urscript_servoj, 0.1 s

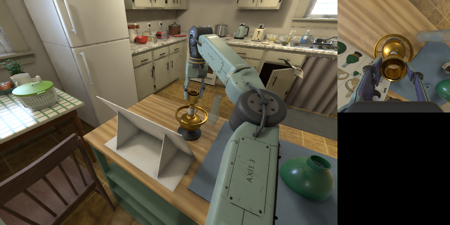R joints 6 110 -83 51 -78 108 -163, 817 228 1040, 0 0 -100, 51 -86 0, 57. Torso joints 619. Base. Head 29 35. Camera 233 42 1365, 72 39 -58, 48 -88 0
servoj([0.1123, 1.9245, -1.4407, 0.8949, -1.3621, 1.8840, -2.8364])
rq_move(134)
set_torso([0.619])
set_base([0.000, 0.000, 0.0000])
set_head([0.4989, 0.6188])

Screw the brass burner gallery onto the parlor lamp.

servoj([0.1357, 1.8963, -1.4451, 0.9484, -1.3679, 1.8542, -2.8124])
rq_move(158)
